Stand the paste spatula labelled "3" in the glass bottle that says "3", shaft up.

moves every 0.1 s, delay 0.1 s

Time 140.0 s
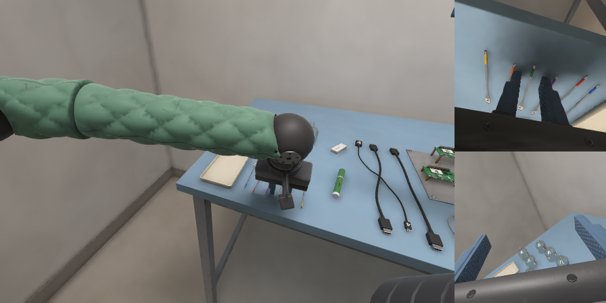C533 R610501367438507578578518560110e683587247 L536595350513592536407500535024e404528326

L501503502500499500500
L500504500e505501502
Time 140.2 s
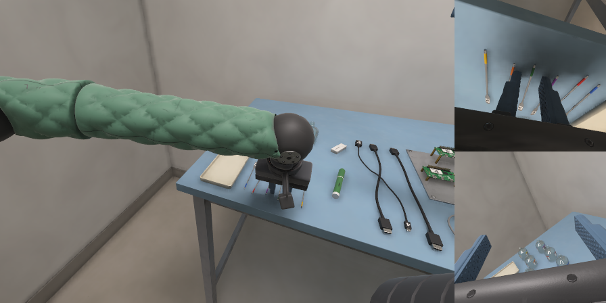C533 R610500367438507578578518560110e683587247 L536596351513593535406500535016e404528326

L499503499
L500498499
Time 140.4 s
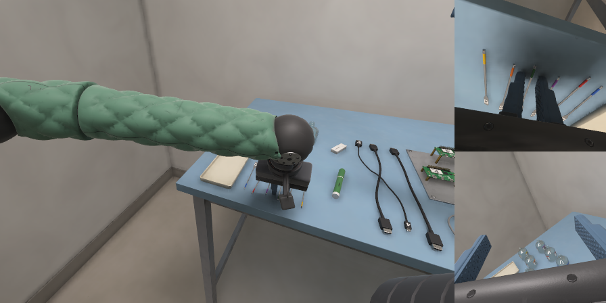C533 R610501367438507578578518560110e683587247 L536597351513593535406500535015e404528326

hold
hold
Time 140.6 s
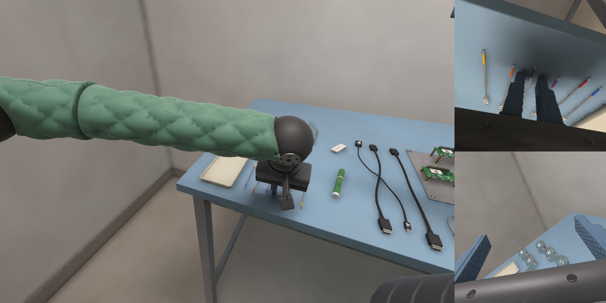C533 R610501367438507578578518560110e683587247 L536597351513593536406500535015e404528327

L499499498
hold
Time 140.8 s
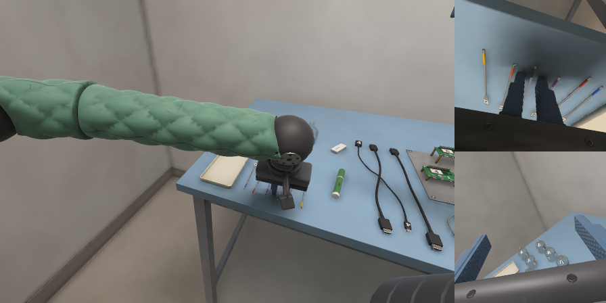C533 R610501367438507578578518560110e683587247 L536597351513593535406500535015e404528326

hold
L500499499500500500485
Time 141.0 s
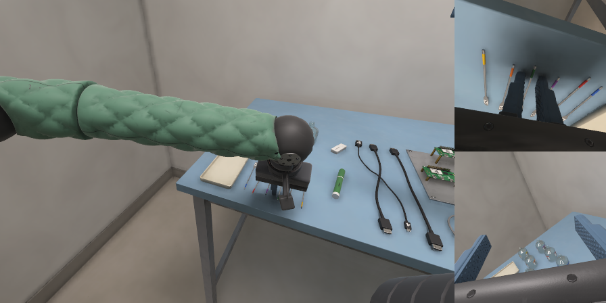C533 R610501367438507578578518560110e683587247 L536597351513593536406500535015e404528326

L500500499
hold
hold
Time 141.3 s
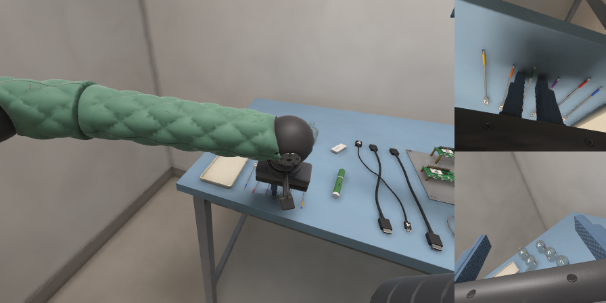C533 R610501367438507578578518560110e683587247 L536597351513593535406500535015e404528327

hold
hold
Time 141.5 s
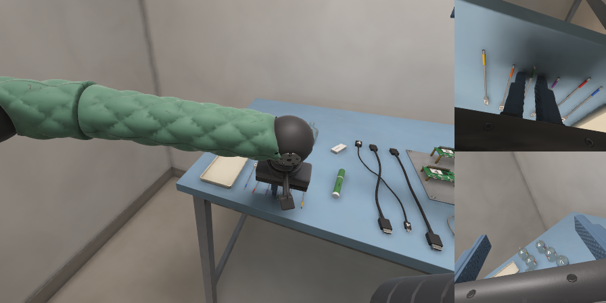C533 R610501367438507578578518560110e683587247 L536597351513593535406500535004e404528327

hold
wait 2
L501495498498498499500
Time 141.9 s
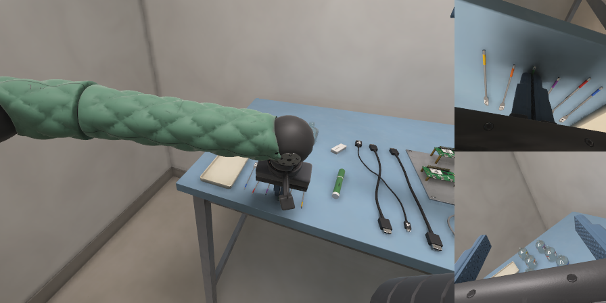C533 R610501367438507578578518560110e683587247 L536597351513593535406500535002e404528327

L503490498495496497500
L505482498491493495500
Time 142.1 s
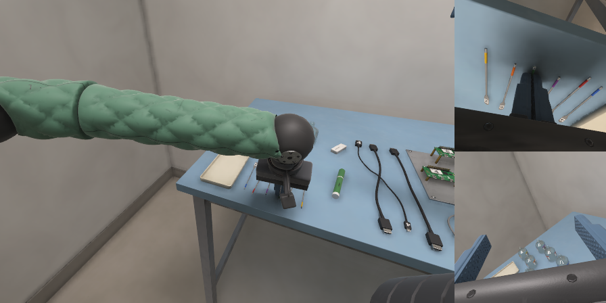C533 R610501367438507578578518560110e683587247 L537596351513593534406502533002e404528327

L506476498488490494500
L506473498486489494500
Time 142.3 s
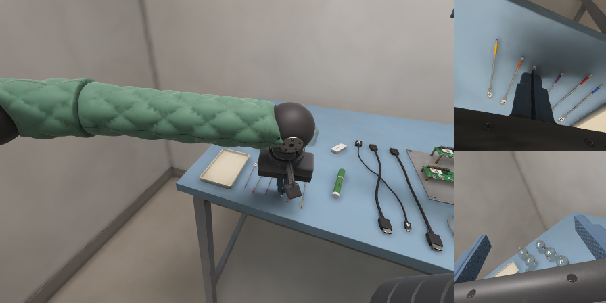C533 R610501367438507578578518560110e683587247 L538592351515595527404508527002e404529327

L505473499486489493500
L504473501486489493500
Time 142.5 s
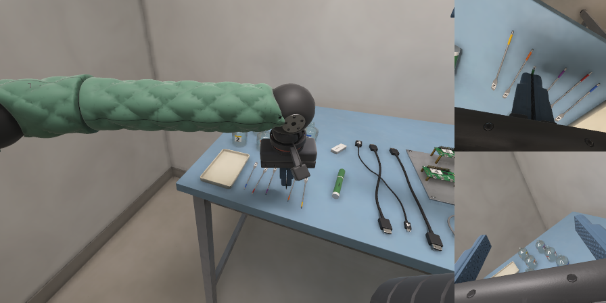C533 R610501367438507578578518560110e683587247 L539586351518597518403515517002e404531327

L503474502486489493500
L503475503486489493500
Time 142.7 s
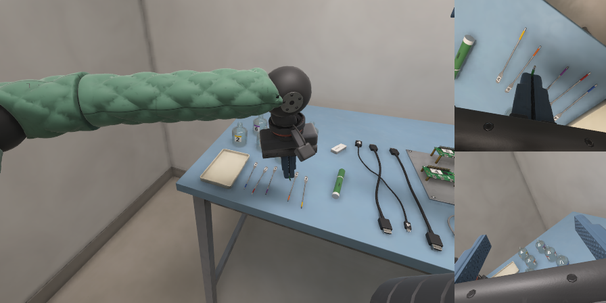C533 R610501367438507578578518560110e683587247 L540580351522597510403521507002e404533327

L502475504486489493500
L500476506486489493500
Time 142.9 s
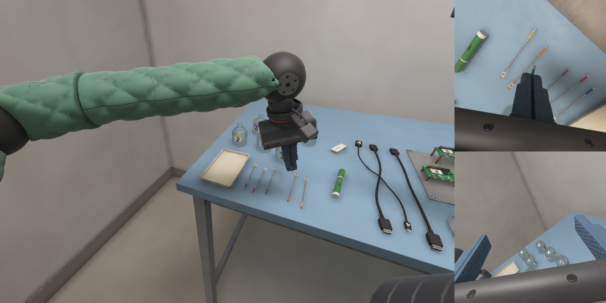C533 R610501367438507578578518560110e683587247 L541575352526596501404526497002e403535327

L499476507486489493500
L498477508486489493500
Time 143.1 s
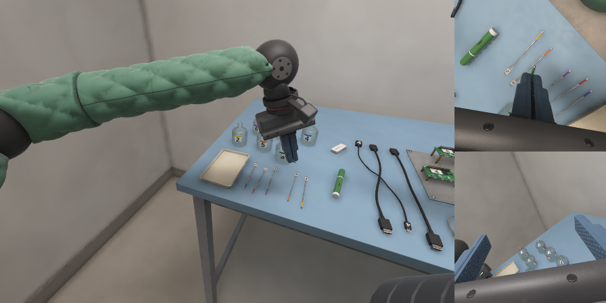C533 R610501367438507578578518560110e683587247 L541570354531595494406530485002e403537327

L498478507487489493500e500509501
L497479508486489493500e500509501
